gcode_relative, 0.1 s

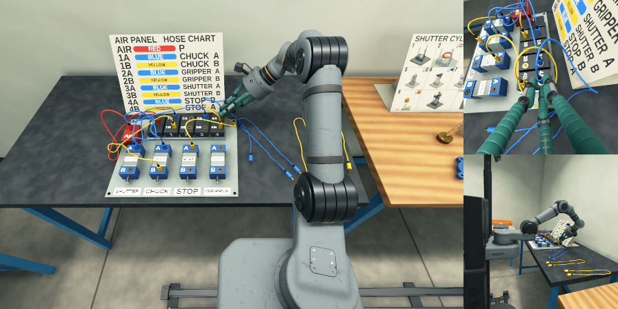R 632 196 88, -7 71 -70, 83 44 35, 16. Base. Head 0 55. Camera 12 168 689, 57 0 -82, 0 -100 0

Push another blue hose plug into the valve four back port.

G91 G1 X-0.1 Y0.2 Z-2.6 A0.0 B0.0 C0.0 S0.0
